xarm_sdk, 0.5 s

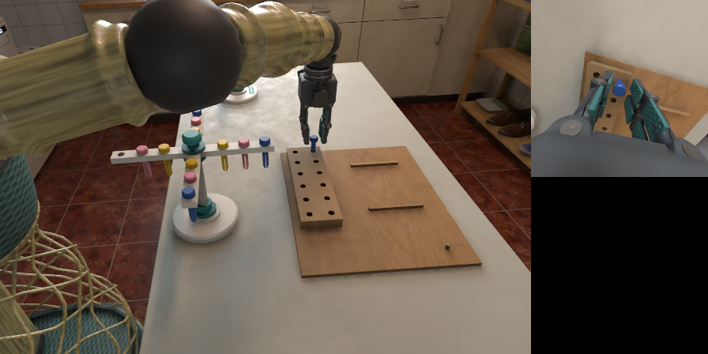R 811 180 86, 0 0 -100, 100 -4 0, 30. Base. Camera 624 -602 573, 6 78 -62, 99 -10 -2
arm.set_servo_cartesian([810.9, 179.6, 86.3, 179.9, 0.0, 87.7])
arm.set_gripper_position(228)
base.move(0.0, 0.0, 0.0)

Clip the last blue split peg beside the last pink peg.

arm.set_servo_cartesian([811.1, 179.7, 86.1, 179.9, 0.0, 87.7])
arm.set_gripper_position(1)
